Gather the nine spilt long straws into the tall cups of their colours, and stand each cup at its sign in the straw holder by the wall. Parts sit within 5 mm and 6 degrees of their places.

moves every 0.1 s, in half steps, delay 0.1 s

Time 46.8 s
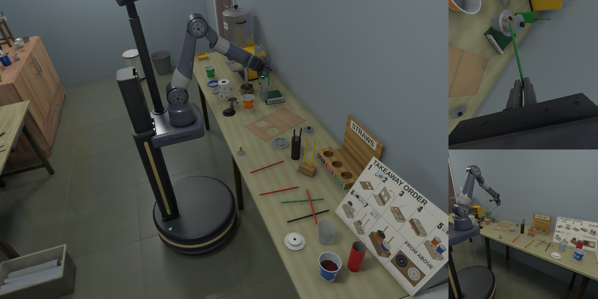C539 R546709689545559567487430570007e456621634

R503472595486474480500
R502474596485474479500
R502478596486472477500
R500480595486472477500
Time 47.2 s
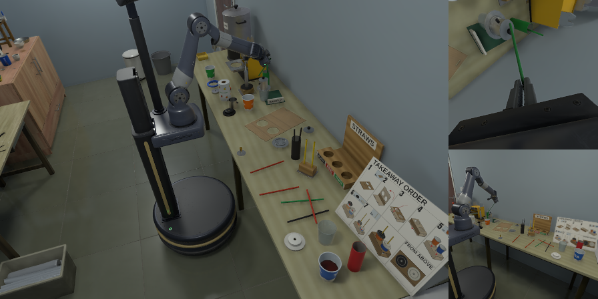C539 R546704711541559570462442572007e458623642

R499484596485474479500
R496488593485474479500
R496492590485474476500
R496496590485474476500
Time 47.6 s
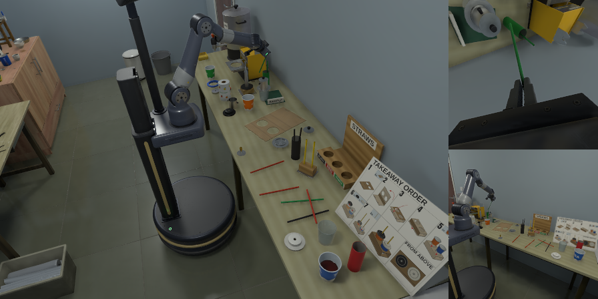C539 R546701732537561570439460568007e461628651

R493500588485476479500
R492504586483476477500
R492506586485476476500
R492510583485478476500
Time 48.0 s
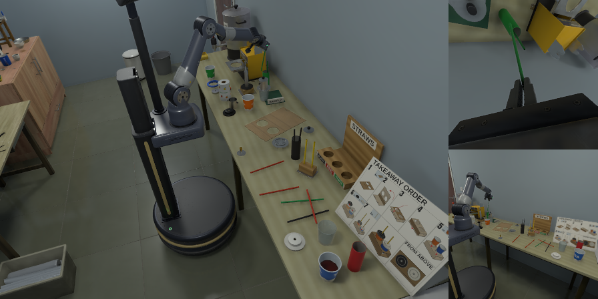C539 R545702752535564568421480559007e463634662

R491512579485478476500
R489512575486480477500
R489510561487482481500
R492508544490486484500
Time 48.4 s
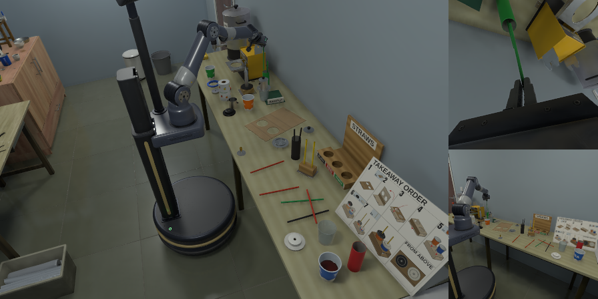C539 R543705769536566566412500547007e465642672

R495504527494492489500
hold
hold
hold
